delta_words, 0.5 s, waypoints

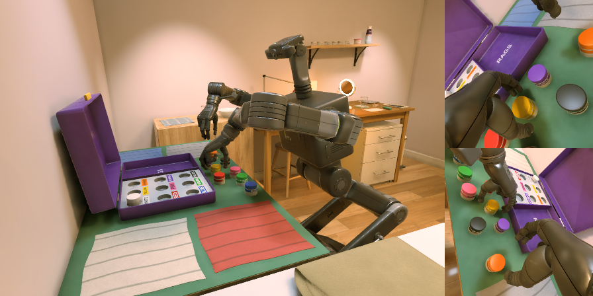R -67 316 1186, 0 100 0, -46 0 -89, 61, tips 15 9 124, 24 85 125, 6 85 125, -10 40 67, -22 39 60. L -45 402 1009, 0 100 0, 99 0 -12, 62, tips 15 -8 124, 24 -85 126, 6 -85 126, -10 -40 66, -22 -39 60. Base. Camera 440, -1 31 95, 100 4 0

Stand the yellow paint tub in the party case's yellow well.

R down 1 tipaway 0 open 1t500500500i500500500m500500500r500500500l501500500 L right 0 close 32t500483500i500516500m500517500l500500500 B500500500
